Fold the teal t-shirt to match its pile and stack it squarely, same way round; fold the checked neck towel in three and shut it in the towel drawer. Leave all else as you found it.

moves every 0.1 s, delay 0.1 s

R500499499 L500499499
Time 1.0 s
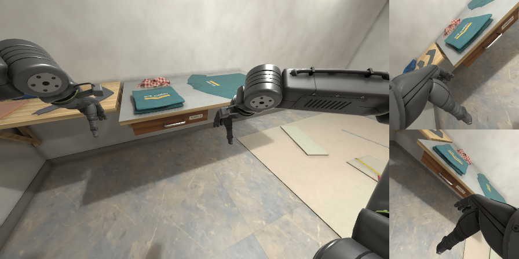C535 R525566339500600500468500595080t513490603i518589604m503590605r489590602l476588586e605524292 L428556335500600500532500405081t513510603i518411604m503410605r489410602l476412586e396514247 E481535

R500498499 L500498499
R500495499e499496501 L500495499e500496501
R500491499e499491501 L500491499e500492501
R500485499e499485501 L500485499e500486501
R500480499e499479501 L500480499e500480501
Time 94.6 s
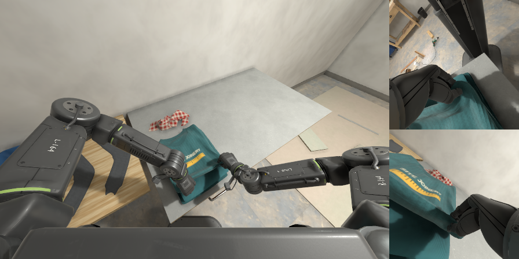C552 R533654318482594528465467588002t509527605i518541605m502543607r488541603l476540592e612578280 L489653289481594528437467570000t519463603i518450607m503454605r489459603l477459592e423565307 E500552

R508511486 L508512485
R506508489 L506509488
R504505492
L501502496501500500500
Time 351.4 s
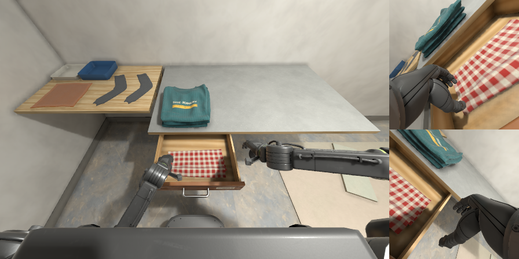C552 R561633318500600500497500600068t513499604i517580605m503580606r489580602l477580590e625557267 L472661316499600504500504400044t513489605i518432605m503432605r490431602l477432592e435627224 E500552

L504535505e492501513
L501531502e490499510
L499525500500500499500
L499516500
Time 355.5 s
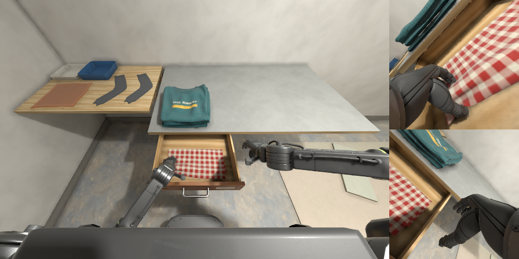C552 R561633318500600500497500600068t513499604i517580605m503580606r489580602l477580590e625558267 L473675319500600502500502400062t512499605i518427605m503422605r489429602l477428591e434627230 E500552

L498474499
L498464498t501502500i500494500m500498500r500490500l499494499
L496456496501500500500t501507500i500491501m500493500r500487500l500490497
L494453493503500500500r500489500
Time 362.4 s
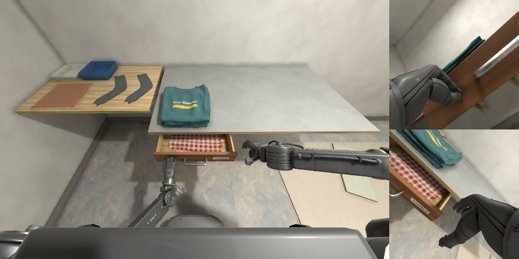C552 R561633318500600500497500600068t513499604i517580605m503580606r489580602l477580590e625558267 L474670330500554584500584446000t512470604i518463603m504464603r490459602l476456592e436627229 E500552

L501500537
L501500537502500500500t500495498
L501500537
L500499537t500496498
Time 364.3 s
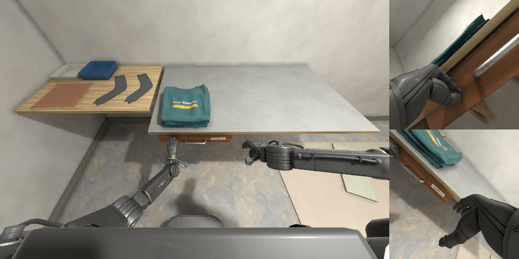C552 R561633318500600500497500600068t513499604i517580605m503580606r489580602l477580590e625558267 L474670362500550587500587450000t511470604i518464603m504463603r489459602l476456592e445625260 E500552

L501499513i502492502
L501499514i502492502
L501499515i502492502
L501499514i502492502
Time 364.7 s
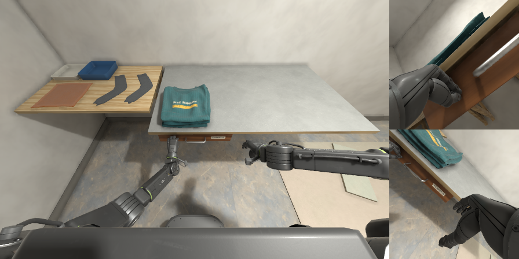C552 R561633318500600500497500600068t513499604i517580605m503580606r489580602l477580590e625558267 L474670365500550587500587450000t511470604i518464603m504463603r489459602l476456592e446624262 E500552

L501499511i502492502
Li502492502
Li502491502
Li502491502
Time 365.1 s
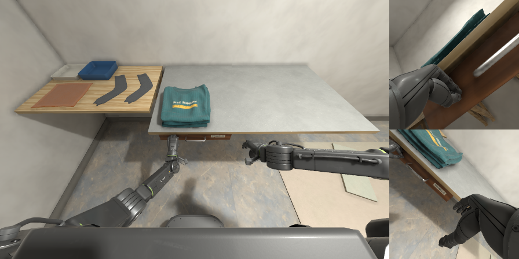C552 R561633319500600500497500600068t513499604i517580605m503580606r489580602l477580590e625558268 L474670368500550587500587450000t511470604i518464603m504464603r490460601l476456592e447623266 E500552

Li502491502
Li502491502
L500499504i502491502
L500498493i502491502
L500496480i502491502
L500495468i502492502
L500494461i501495501
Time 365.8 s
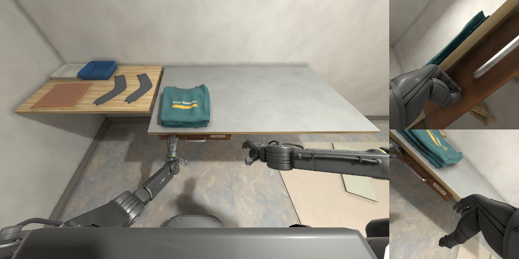C552 R561634318500600500497500600068t513499604i517580605m503580606r489580602l477580590e625557267 L474670365500550587500587450000t511469603i519461605m504461605r489458602l476456592e445624262 E500552

L499494469t500487494i500503497m500502498
Lt502476487i498510493m500506496
Lt503476486i498511493m500507496
Lt501488494i500506497m501505498
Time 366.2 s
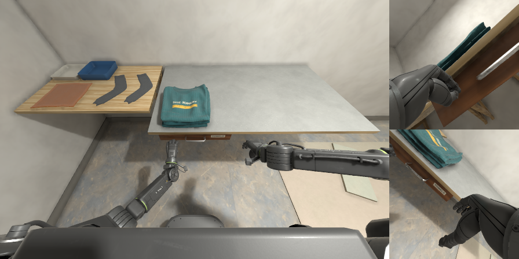C552 R561633318500600500497500600068t513499604i517580605m503580606r489580602l477580590e625558267 L474668356500550587500587450000t509462600i516460603m502459605r489458602l476456592e441627252 E500552

L500500499t502497499i504501500m502502499
Lt501506502i504496502m502500500
Lm500501500
hold
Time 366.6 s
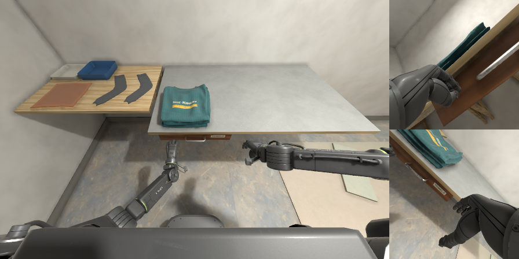C552 R561633318500600500497500600068t513499604i517580605m503580606r489580602l477580590e625557267 L474668355500550587500587450000t510465601i519458604m503458605r489458602l476456592e441627251 E500552

L498498496499500500500t499505502i500496502m500497501r500496501l499497501e501502492
L496495489497500500500t498519503i501483503m499486502r499485503l497485503
L493490479494500500500t499533502i500468501m500467501r499469501l499469500
L489483468490500500500t501532500i499472499m500466499r500469499l501471497e485503453
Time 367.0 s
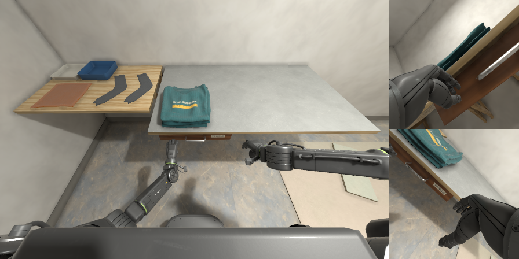C552 R561633318500600500497500600068t513499604i517580605m503580606r489580602l477580590e625557266 L474668354500552586500586448018t509478605i520446608m503450607r489448604l474446594e441627249 E500552

L486478462488500500500i498480498m501477498r501479498l502482496e484500444
L484474459486500500500t502508499i498490498m501490498r501490498l503492497e486497442
L483472460486500500500r501495499l501494498e489494444
L481470462485500500500t501500500l500495498e491492448
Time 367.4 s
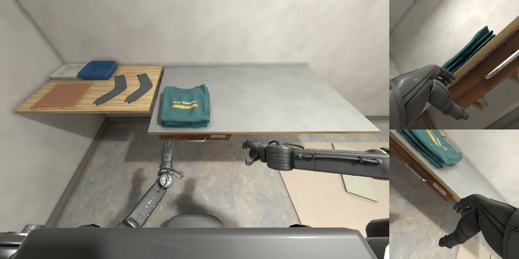C552 R561633318500600500497500600068t513499604i517580605m503580606r489580602l477580590e625557267 L469662342500563577500577437071t511504604i518420606m503420605r489421603l477423591e437628233 E500552

L480468465486500500500t501499500m500499500e482489458
L479466466485500500500
L478466468485501500500
L478466469483501500500
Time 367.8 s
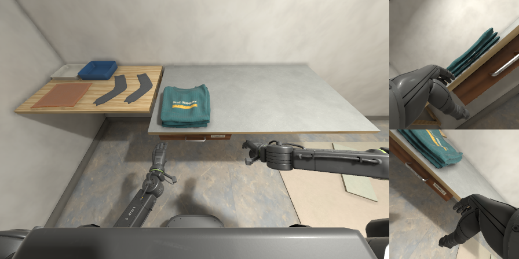C552 R561634318500600500497500600068t513499604i517580605m503580606r489580602l477580590e625558267 L463652331499575567501567425072t512503604i518419606m503419605r490419602l476419589e431625219 E500552

L479469472484501500500t501499500i500501500
L482473477486501500500
L487481483489501500500
L492489490
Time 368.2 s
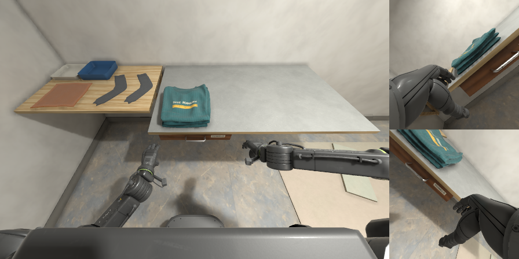C552 R561634318500600500497500600068t513499604i517580605m503580606r489580602l477580590e625557267 L457643322500584553500553416070t512502604i518420606m503419605r490419602l476419589e414618217 E500552

hold
hold
hold
hold
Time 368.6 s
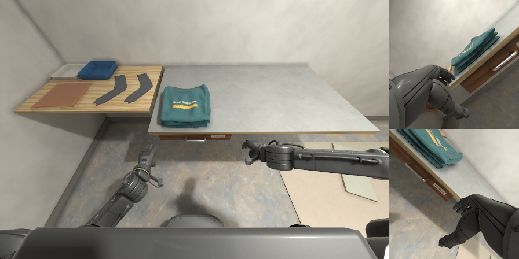C552 R561634318500600500497500600068t513499604i517580605m503580606r489580602l477580590e625557267 L455641321501587550500550413070t513502604i518420606m503419605r490419602l476419589e409615218 E500552

hold
hold
hold
hold
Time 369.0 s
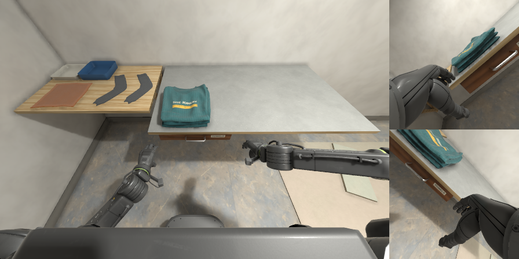C552 R561634318500600500497500600068t513499604i517580605m503580606r489580602l477580590e625557267 L455641321500587550500550413070t513502604i518420606m503419605r490419602l476419589e409615218 E500552

hold
hold
hold
hold
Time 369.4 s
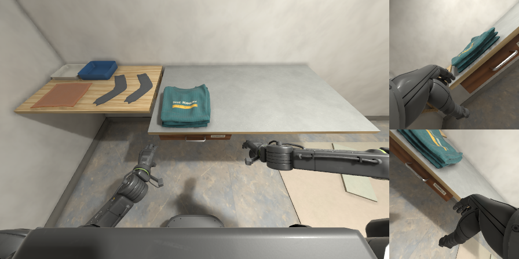C552 R561634318500600500497500600068t513499604i517580605m503580606r489580602l477580590e625557267 L455641321500587550500550413070t513502604i518420606m503419605r490419602l476419589e409615218 E500552

done
